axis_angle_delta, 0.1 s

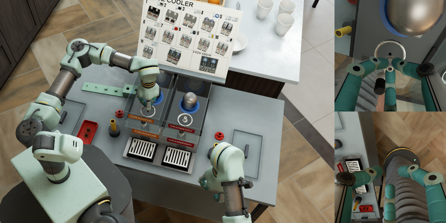R 393 -327 406, 0 0 -100, -100 0 0, 31, tips 0 -23 147, 20 12 147, -21 12 147. L 505 153 263, -2 -2 -100, 99 -13 -2, 8, tips 0 11 146, 10 -6 146, -11 -6 146. Base. Camera -34 -498 1512, 39 38 -84, 74 -67 4

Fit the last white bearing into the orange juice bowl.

right position: 0.0 0.0 0.0; gripper: 3.1; index: 0.0 -0.1 0.0; middle: 0.1 0.0 0.0
left position: 0.0 0.0 -1.2; gripper: 0.0; thumb: -0.1 -0.6 -0.2; index: -0.9 0.3 -0.4; middle: 1.0 0.5 -0.5
base: 0.0 0.0 0.0
